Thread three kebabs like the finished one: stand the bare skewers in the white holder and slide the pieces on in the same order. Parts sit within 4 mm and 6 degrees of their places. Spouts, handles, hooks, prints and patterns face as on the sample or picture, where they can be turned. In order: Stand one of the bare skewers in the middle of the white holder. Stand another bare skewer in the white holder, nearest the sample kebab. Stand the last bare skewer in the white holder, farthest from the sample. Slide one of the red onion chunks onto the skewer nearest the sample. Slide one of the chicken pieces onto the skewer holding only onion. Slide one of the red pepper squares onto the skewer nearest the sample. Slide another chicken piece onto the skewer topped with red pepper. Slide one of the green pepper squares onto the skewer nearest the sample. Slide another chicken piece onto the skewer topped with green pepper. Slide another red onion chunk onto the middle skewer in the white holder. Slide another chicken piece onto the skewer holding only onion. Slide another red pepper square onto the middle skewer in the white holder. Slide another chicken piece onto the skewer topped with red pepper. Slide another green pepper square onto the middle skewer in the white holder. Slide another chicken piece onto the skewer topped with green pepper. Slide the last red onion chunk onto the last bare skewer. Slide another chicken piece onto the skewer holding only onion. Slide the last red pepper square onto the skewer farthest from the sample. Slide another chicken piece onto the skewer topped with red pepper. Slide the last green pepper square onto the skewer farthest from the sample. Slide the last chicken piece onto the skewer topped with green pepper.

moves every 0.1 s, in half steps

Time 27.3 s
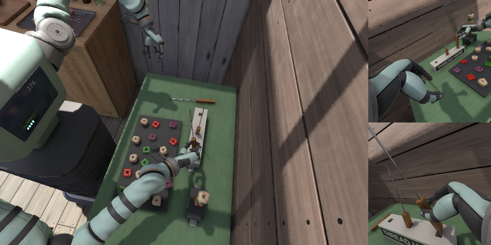C560 R516653316525545586596480483004t513528604i513552605m505538553e427643234 L474630404485590460406500534019t513483604i512438606m506464562e395562451

R495516499
R496510500e491518512
R492504507e491520517
R492500510e493518516
R493500504504500502500e496510509
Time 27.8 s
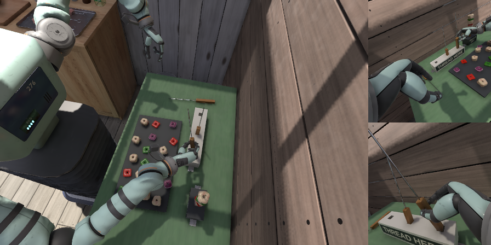C560 R515655317526545586596480482004t512528604i513552605m505538553e424648237 L474630404485590460406500534019t513483604i512438606m506464562e395562451

R499504494510502505500
R505506485518500510500
R510506482523500514500
R508502486515500510500
R500500493505500504500
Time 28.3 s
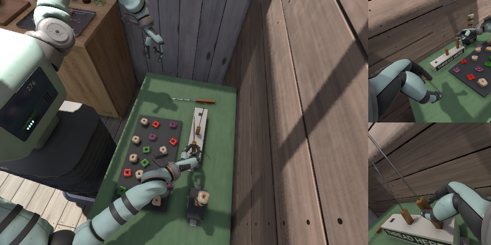C560 R516657315522535591598491480004t512528604i513552605m505538553e424647236 L474630404485590460406500534019t513483604i512438606m506464562e395562451

hold
R497496499
hold
R501500495507500503500
R503506489511500507500t503514495
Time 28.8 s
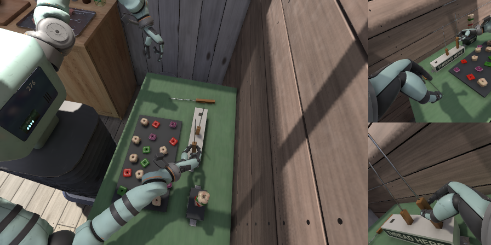C560 R517658314522533592598494479004t512528604i513552605m505538553e425646236 L474630404485590460406500534019t513483604i512438606m506464562e395562451

R504514488512500509500
R504522488512500509500
R502530492508500505500
R500534496
R498530497
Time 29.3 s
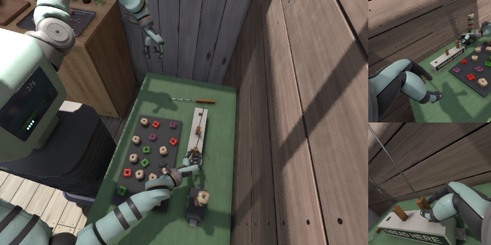C560 R518666312520527594598500479004t513528604i513552605m505538553e427643234 L474630404485590460406500534019t513483604i512438606m506464562e395562451

R496518498
R496506498
R497500499
hold
hold
Rt501511497i502490497
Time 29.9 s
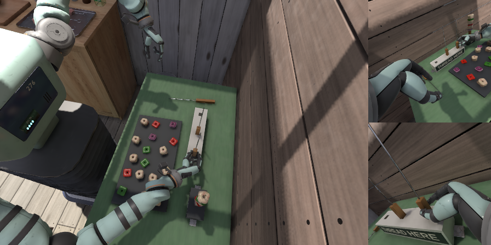C560 R518667312520527594598500479004t514528604i513552605m505538553e427643235 L474630404485590460406500534019t513483604i512438606m506464562e395562451

Rt500504499i500496499
Rt500499500i500501500
Rt500499500i500501500
Rt500498500i500502500
Rt500498500i500502500
Rt500493500i500506500m500500501
Rt499492500i500506500m500499505
